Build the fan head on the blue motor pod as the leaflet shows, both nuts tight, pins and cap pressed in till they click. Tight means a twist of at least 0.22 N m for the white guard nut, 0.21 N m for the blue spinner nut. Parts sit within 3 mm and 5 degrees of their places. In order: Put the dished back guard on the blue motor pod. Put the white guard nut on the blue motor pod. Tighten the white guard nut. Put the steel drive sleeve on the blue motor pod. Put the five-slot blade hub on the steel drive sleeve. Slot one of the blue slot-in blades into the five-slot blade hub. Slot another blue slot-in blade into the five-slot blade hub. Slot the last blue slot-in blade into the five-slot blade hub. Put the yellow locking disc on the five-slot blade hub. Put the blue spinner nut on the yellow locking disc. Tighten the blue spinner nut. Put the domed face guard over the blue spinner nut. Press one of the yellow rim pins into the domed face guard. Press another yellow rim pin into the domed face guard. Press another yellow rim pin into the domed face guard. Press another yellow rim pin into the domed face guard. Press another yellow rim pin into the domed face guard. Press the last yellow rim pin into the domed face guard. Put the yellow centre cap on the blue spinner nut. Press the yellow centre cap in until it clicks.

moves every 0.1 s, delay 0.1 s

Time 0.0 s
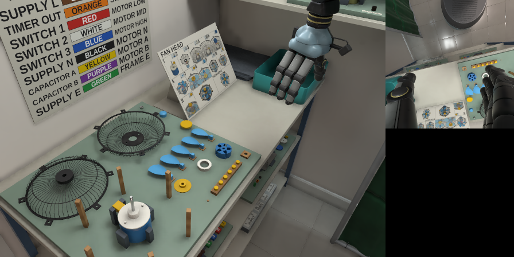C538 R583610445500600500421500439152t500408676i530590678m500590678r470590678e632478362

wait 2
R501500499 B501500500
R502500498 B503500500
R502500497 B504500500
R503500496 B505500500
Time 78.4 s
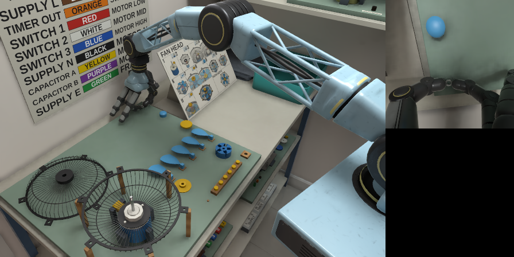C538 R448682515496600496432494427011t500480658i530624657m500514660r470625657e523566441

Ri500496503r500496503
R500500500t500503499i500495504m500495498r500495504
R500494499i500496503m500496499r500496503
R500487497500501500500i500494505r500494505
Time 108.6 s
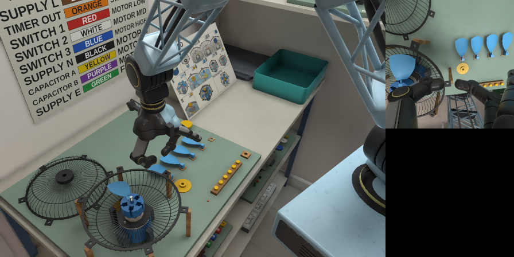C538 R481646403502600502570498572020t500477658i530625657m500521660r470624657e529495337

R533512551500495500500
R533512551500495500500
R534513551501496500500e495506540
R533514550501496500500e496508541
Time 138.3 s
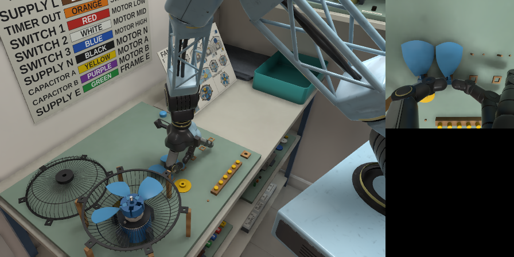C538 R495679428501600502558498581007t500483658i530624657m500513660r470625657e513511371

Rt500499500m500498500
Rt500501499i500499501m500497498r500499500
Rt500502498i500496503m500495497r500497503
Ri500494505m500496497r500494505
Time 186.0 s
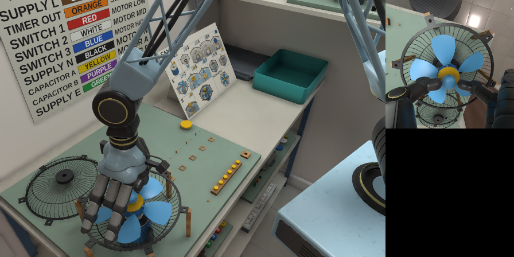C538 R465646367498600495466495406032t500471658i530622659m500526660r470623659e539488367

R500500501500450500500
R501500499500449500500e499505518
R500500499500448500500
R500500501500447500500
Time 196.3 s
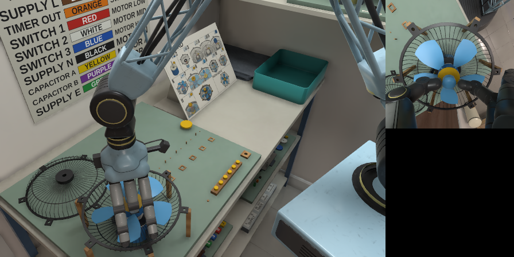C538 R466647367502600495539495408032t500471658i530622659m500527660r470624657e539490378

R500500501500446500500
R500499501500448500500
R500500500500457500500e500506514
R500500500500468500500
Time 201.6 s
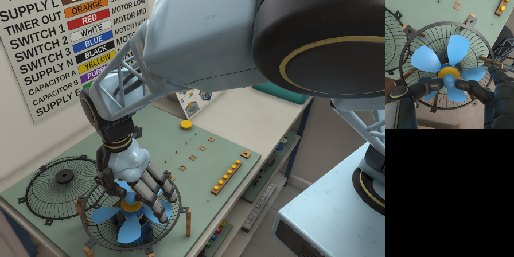C538 R465647367505600497594495467022t500475657i530595676m500521659r470595676e527511300

hold
Rt500510495m500484493
R501501500t500504498m500493497
R501500500t500499500m500499500
Rm500501500
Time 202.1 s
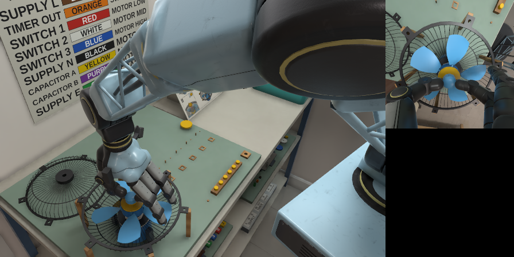C538 R465647367504600498594495467022t500475657i530595676m500521660r470595676e526511300

R501501500500499500500t500499500
R501501500500489500500t500499500m500501500
R501500500500475500500t500497500m500502500
R501500501500463500500t500496500m500504500
R500500501500455500500t500496500e505486517
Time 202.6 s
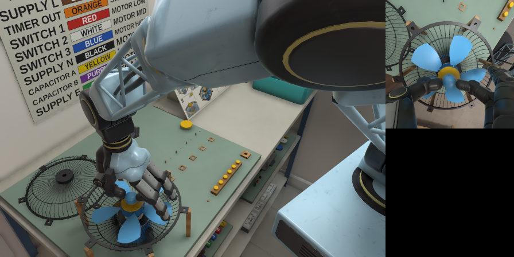C538 R465647367505600498599495484026t500473657i530595676m500523660r470595676e527509302

R500500500500451500500m500502500
R500500500500449500500t500500501i500515492m500501500r500515492
R500499501500449500500i500520489r500520489
R500499501500449500500t500502500i500519488r500523486e508485522
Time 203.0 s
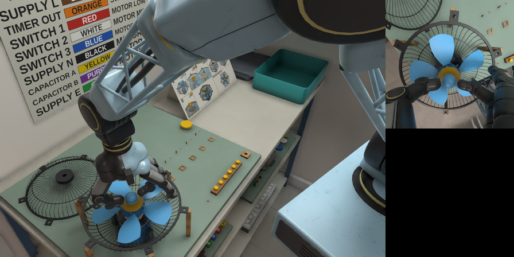C538 R466648367504600502585496552033t500469657i530598675m500526660r470598675e530502310

R500499500500449500500i500515489r500515489
R500500499500450500500t500501500i500511491r500510492
R500499500500451500500
R501500500500451500500i500504497r500503497
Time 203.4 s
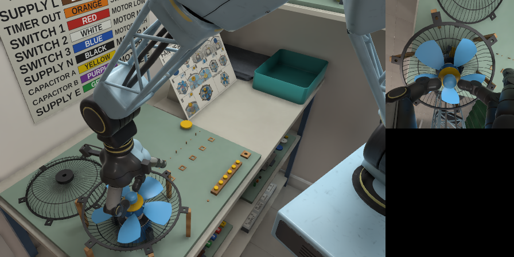C538 R465647367501600504526495597032t500471658i530620660m500526660r470621660e533496321

R501500500499452500500e507489527
R500499501499452500500r500501499
R500499501500451500500r500505496
R500499500500451500500
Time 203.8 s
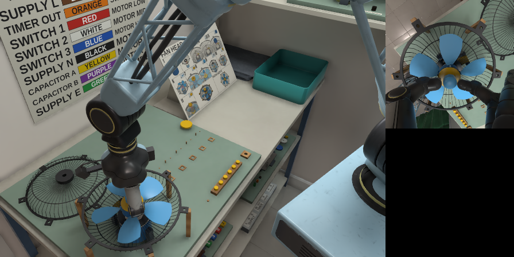C538 R465647367498600504455495589032t500471658i530625657m500526660r470621660e535491332

R501500500499451500500r500502498
R500500500499452500500e504495528
R501500501499452500500
R500500500500451500500
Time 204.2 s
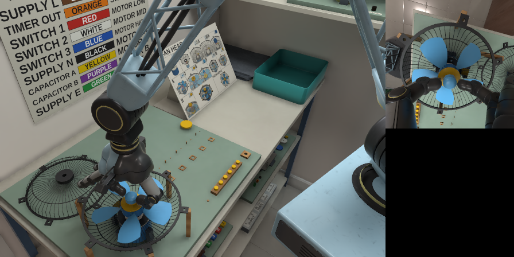C538 R465647367495600501407495535032t500471658i530624657m500526660r470625657e537488345

R500499501500451500500
R500499500499452500500
R500500500499452500500e501500526
R501500501499451500500
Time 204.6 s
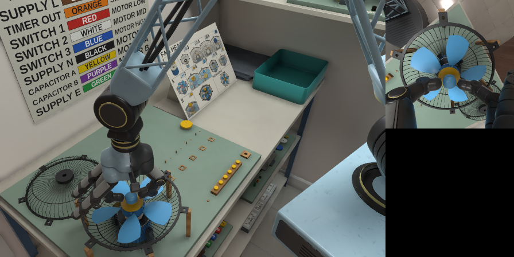C538 R465647367495600498407495464032t500471658i530624657m500526660r470625657e538487357

R501500500500451500500
R500500500500451500500
R500500500500451500500
R500500501499450500500e500505522
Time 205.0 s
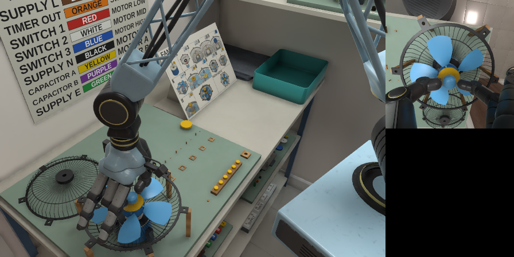C538 R465647367498600496456495411032t500471658i530624657m500526660r470625657e539488367

R500500501499449500500
R500500500500449500500
R501500500500448500500
R501500500500447500500
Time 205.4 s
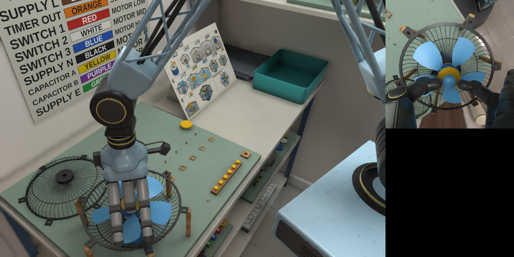C538 R466647367501600495530495405032t500471658i530624657m500526660r470625657e538490376

R500500500500447500500
R500500500500447500500e498507518
R500500500500452500500
R501500500500460500500
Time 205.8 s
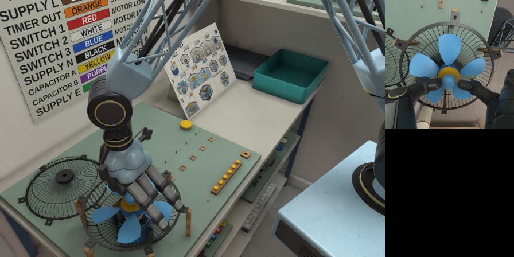C538 R466647368505600498589495455032t500471658i530624657m500526660r470625657e538493385

R500500500500475500500
R500500500500490500500
hold
hold
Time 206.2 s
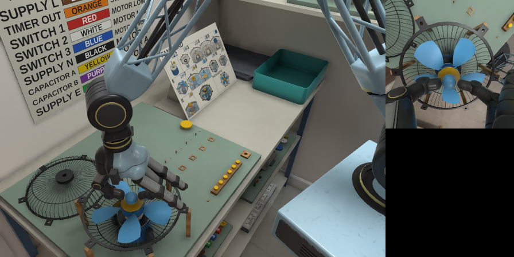C538 R466647368505600500600495494032t500471658i530624657m500526660r470625657e538494390

hold
R500501500t500504500m500497500
Rt500505500m500495500
hold
Rt500499500m500499500
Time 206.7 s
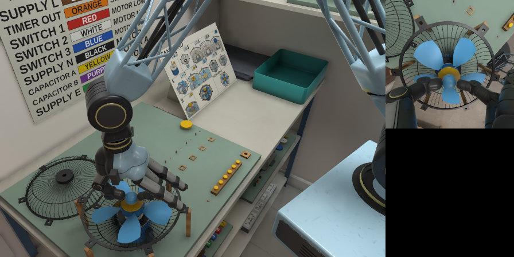C538 R466647368505600500600495493027t500473658i530624657m500524660r470625657e538495390

Rt500503498i500499501m500493497r500497503
R501501500500502500500t500508496i500495504m500486493r500493506
R500501500500513500500t500513493i500491507m500480489r500493506
R500500500500527500500t500512494i500492506m500482491r500492506
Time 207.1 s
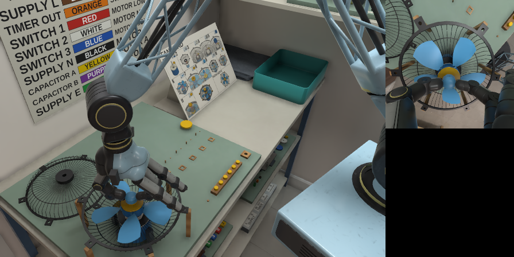C538 R466647368505600500599495490023t500474657i530621660m500521659r470620661e538495390

R500500501500541500500t500513494i500492506m500482491r500492506
R500500501500550500500i500492505r500492506e500493479
R500500501500553500500i500492505r500492505
R501501500500554500500i500492505m500481491r500492505
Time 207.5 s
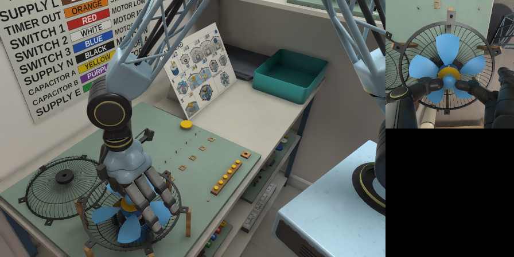C538 R466647367504600497574495433022t500475657i530610668m500521659r470611668e538493384

R501501500500553500500i500492505r500492505
R501501500500552500500i500492505r500492504
R501501500500552500500i500492504
R501501500500552500500
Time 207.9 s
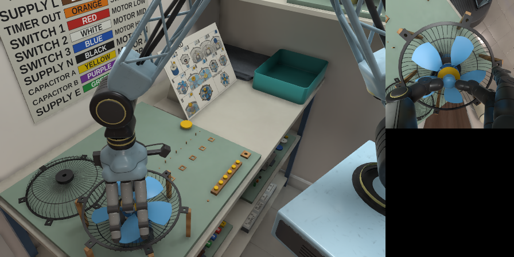C538 R465647367500600495505495400022t500475657i530601674m500521659r470601674e538490375

R501501500500550500500i500496502r500495502e499496474
R501501500500549500500
R501501500500549500500
R501501500500549500500
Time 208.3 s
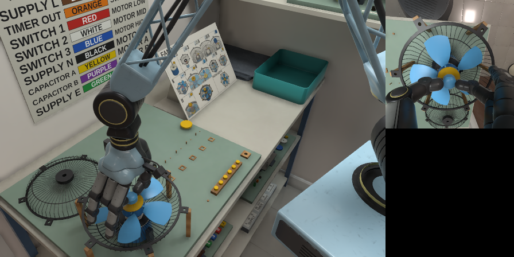C538 R465647367496600495435494424022t500475657i530596676m500521659r470596676e538488365

R501501500500549500500
R501501500500549499500
R501501500500549499500
R501501499501549500500
